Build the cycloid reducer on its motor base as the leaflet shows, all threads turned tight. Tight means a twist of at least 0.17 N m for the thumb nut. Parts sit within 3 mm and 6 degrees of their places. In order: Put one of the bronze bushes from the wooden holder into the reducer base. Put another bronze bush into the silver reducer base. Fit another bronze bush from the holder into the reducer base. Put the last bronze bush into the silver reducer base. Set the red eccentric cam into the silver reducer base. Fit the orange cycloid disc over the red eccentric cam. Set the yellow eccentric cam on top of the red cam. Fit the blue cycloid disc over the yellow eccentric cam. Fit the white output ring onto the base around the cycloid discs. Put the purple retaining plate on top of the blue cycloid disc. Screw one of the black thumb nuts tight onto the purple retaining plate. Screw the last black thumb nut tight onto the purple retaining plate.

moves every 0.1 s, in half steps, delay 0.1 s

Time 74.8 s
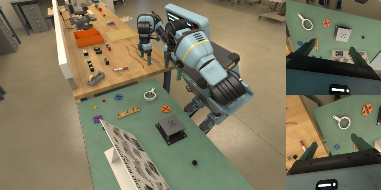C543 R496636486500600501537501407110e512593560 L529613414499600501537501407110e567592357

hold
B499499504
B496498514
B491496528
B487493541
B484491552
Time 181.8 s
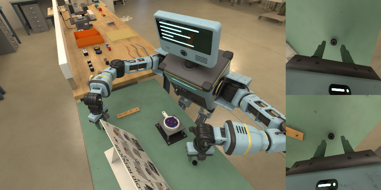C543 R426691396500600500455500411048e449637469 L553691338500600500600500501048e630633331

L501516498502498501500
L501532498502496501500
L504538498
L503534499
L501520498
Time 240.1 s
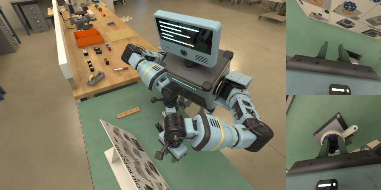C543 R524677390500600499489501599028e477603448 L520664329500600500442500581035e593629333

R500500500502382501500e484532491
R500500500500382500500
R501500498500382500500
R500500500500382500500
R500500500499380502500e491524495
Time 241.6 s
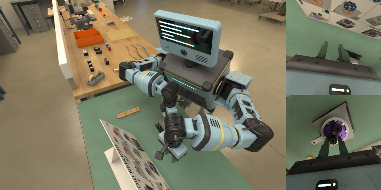C543 R524677390500600500529500404028e469626443 L520663329500600500442500581035e593629333

R500502500502382501500
R500500500502382501500
R500500500500382500500
R500500500500382500500e498512499
R500500500499382502500
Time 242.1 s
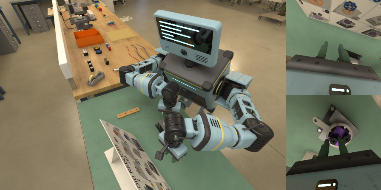C543 R524677390500600500599499483028e468632442 L520664329500600500442500581035e593629333

R500500500499408502500
R500500500500454500500
R500500500500488500485
hold
hold
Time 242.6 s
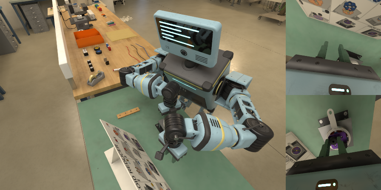C543 R524677391500600500593500536024e468634442 L520663329500600500442500581035e593629333

hold
R498500499500528500500
R498500499500574500500
R498500499500608500500
R498500499500618500500e502476504
R498500499501620498500
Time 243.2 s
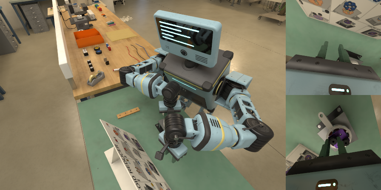C543 R524677391500600499600500491023e468633442 L520663329500600500442500581035e593629333

R498500499501618498500
R498500499500618500500
R498500499498620499500
R498500499498620499500e500476507
R498500499500618500500
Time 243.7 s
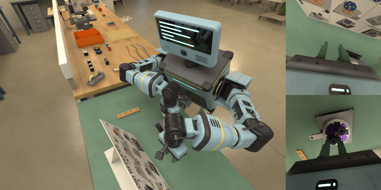C543 R524677391500600500536500407024e469628443 L520663329500600500442500581035e593629333

R498500499500620500500
R498500499500620500500
R498500499500618500500e505472507
R498500499500618500500
R498500499500618500500
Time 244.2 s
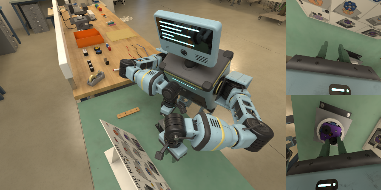C543 R524677391500600500433500426023e470621444 L520664329500600500442500581035e593629333

R498502499500618500500
R498502499500618500500
R498502499500620500500e512466507
R498502499500620500500
R498502499500618500500
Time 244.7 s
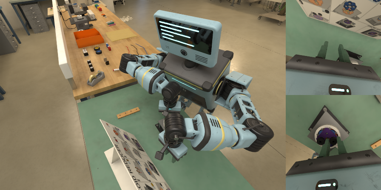C543 R524677391500600500404500527023e472614446 L520663329500600500442500581035e593629333

R498502499500618500500
R498502499500618500500
R500502500500618500500
R500502500500618500500e525460509
R500502500499618502500
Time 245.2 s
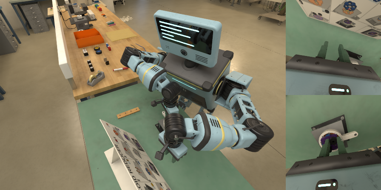C543 R524677390500600500480500598023e476606448 L520663329500600500442500581035e593629333

R500504500499618502500
R500504500500592500500
R500504500500544500500
hold
hold
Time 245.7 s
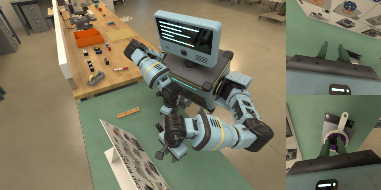C543 R524677390500600500561500579023e482597449 L520663329500600500442500581035e593629333

R500500500500500500500
hold
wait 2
R500500500500498500510
R500500500500500500505
R500500500500496500500
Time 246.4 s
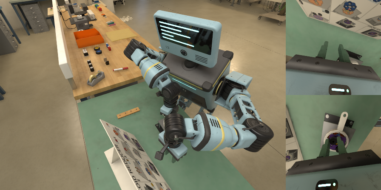C543 R524677390500600500562500579030e482597450 L520663329500600500442500581035e593629333

R500500500500462500500
R500502500500420500500
R500502500500396500500
R500502500500392500500
R498500499500392500500
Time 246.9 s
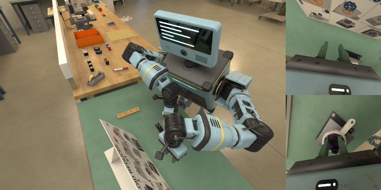C543 R524677391500600500517500599028e478602448 L520663329500600500442500581035e593629333

R498500499500392500500
R500500500500390500500e488526493
R500500500500390500500
R500500500499392502500
R500500500500392500500
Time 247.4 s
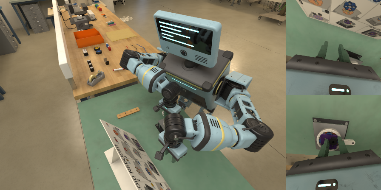C543 R524678390500600500425500566028e473611447 L520664329500600500442500581035e593629333

R500500500500392500500
R500500500500392500500e491524495
R500500500500392500500
R500500500500392500500
R500500500500392500500
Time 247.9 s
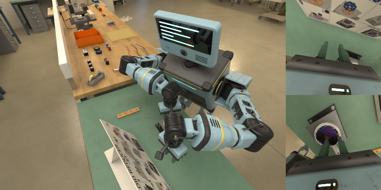C543 R524677390500600500404500471028e470618445 L520663329500600500442500581035e593629333

R500500500500390500500e495518497
R500500500499392502500
R500500500499396502500
R500500500502428501500
R501500498500470500485
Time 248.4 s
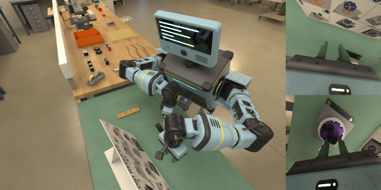C543 R524678391500600499474499404028e469624444 L520663329500600500442500581035e593629333

R501500498500494500500
hold
hold
R500500500500504500500
R500500500500536500500
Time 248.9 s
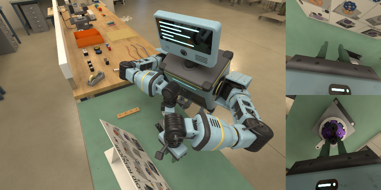C543 R524677391500600500486500401023e469625443 L520663329500600500442500581035e593629333

R501500498500576500500
R501500498500596500500e504478505
R501500498498602499500
R501502498498604499500
R499502497498604499500
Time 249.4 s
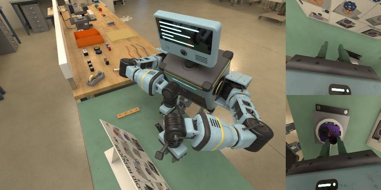C543 R524677391500600500422500437023e470621444 L520663329500600500442500581035e593629333

R499502497500602500500e506476506
R499502497500602500500
R499502497498604499500
R499502497498604499500
R499502497498604499500e512470507
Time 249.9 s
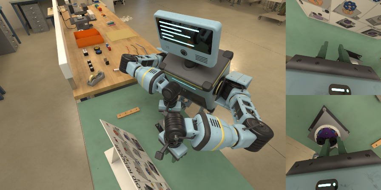C543 R524677391500600500404500527023e471615446 L520663329500600500442500581035e593629333

R499502497500604500500
R499502497500602500500
R498502499500602500500
R498502499500592500500
R498502499500578500500
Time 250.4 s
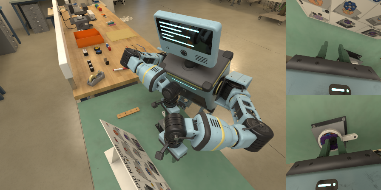C543 R524677391500600500466500594023e475608447 L520663329500600500442500581035e593629333

R498502499500572500500
R498502499500568500500e515474506
R498502499499548502500
R498502499499522502500
hold
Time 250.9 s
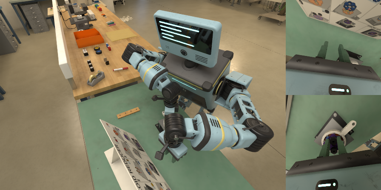C543 R524677390500600500519500598024e478602448 L520663329500600500442500581035e593629333

hold
R498502499500500500510
hold
hold
hold
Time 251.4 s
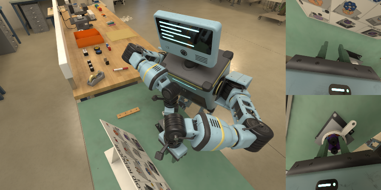C543 R524678390500600500521500598033e478602448 L520664329500600500442500581035e593629333

R502492501
R501472503
R494454506500496500536
R485450519500482500500e476496525
R474448533500464500500e455514534
R458438552500446500500e435530545
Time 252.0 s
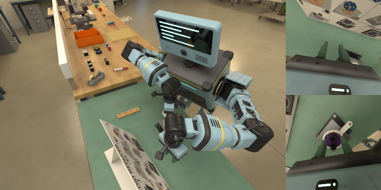C543 R523669392500600500515500599052e477600452 L520663329500600500442500581035e593629333

R446430566500438500500e436522560
R441428570502434501500
R446436566502438501500
R457450554502450501500
R472466537502466501500
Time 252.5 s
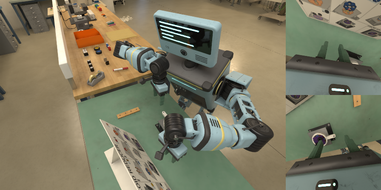C543 R510652409500600499461501592069e462604468 L520663329500600500442500581035e593629333

R487484518502482501500
R498496503
hold
hold
hold
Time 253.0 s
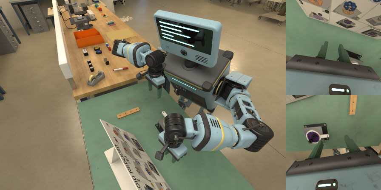C543 R506647413500600500447500585069e459605473 L520664329500600500442500581035e593629333

hold
hold
hold
hold
hold
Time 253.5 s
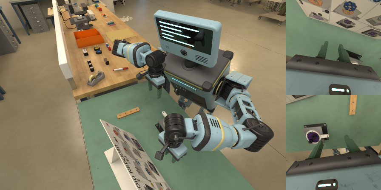C543 R506647413500600500447500585069e459605473 L520663329500600500442500581035e593629333

hold
hold
hold
hold
hold
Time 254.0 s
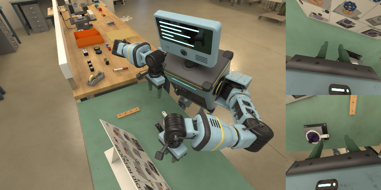C543 R506647414500600500447500585069e459605473 L520663329500600500442500581035e593629333

done
